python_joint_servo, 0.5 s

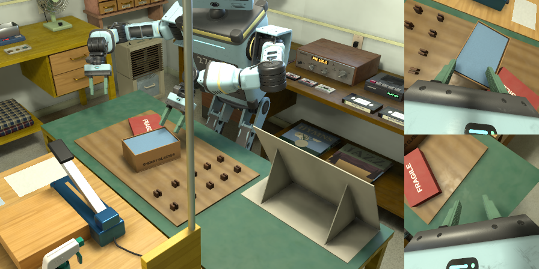R joints 85 68 -56 108 -95 70 -5, 533 -324 131, 37 33 -87, 66 -75 0, 49. L joints 121 36 -104 116 -132 72 87, 562 121 133, 66 -5 -75, -7 -100 1, 69. Torso joints 434. Base. Camera 1575 1077 966, -67 -52 -53, -62 79 0
right.servo_j([1.480, 1.183, -0.974, 1.892, -1.662, 1.223, -0.085])
right.gripper.move(0.049)
left.servo_j([2.107, 0.623, -1.811, 2.031, -2.298, 1.260, 1.526])
left.gripper.move(0.069)
torso.move(0.434)
base.move(0.000, 0.000, 0.000)

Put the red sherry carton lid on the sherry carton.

right.servo_j([1.470, 1.014, -0.976, 1.801, -1.597, 1.210, -0.181])
right.gripper.move(0.000)
left.servo_j([2.005, 0.524, -1.739, 2.143, -2.385, 1.435, 1.949])
left.gripper.move(0.000)
